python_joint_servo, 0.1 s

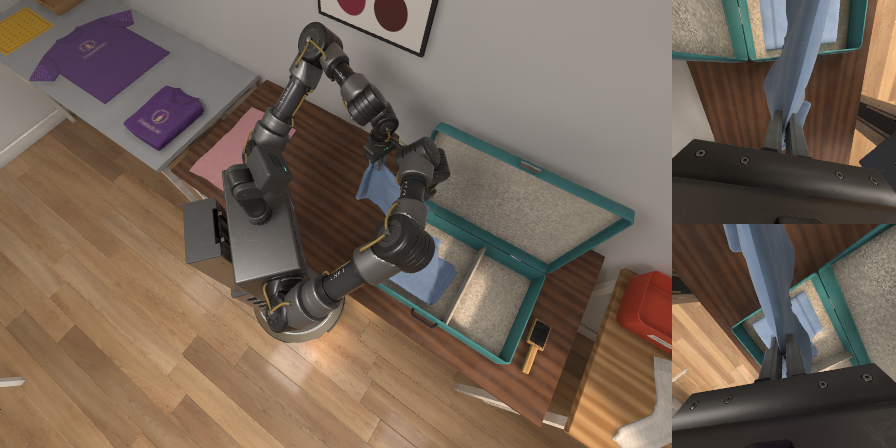R joints 132 -1 -113 79 -69 48 59, 518 -3 377, -4 9 -100, 92 40 0, 7. L joints 136 24 -107 112 -71 38 113, 454 146 376, 3 -8 -100, -92 -40 0, 7. Torso joints 728. Base. Camera 190 -403 1261, 7 39 -92, 97 -24 -3
right.servo_j([2.300, -0.017, -1.969, 1.385, -1.207, 0.841, 1.028])
right.gripper.move(0.007)
left.servo_j([2.373, 0.427, -1.867, 1.960, -1.235, 0.660, 1.980])
left.gripper.move(0.007)
torso.move(0.728)
base.move(0.000, 0.000, 0.000)

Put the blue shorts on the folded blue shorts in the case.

right.servo_j([2.303, -0.016, -1.992, 1.366, -1.197, 0.842, 0.980])
right.gripper.move(0.005)
left.servo_j([2.372, 0.397, -1.862, 1.938, -1.242, 0.654, 2.014])
left.gripper.move(0.005)
